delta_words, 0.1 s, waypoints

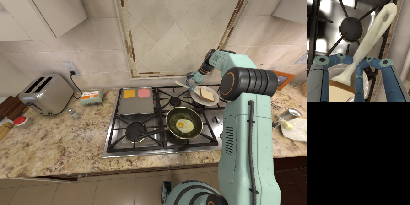R 266 522 581, -30 95 5, 23 2 97, 10, tips 0 -23 132, 5 6 132, -6 6 133. Base. Head 5 50. Camera 635, 0 77 64, 100 0 0

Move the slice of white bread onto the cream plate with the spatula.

R left 39 up 22 away 9 tipaway 2 tipleft 9 close 1t500520488i480485478m521485477 B499499500 E499500
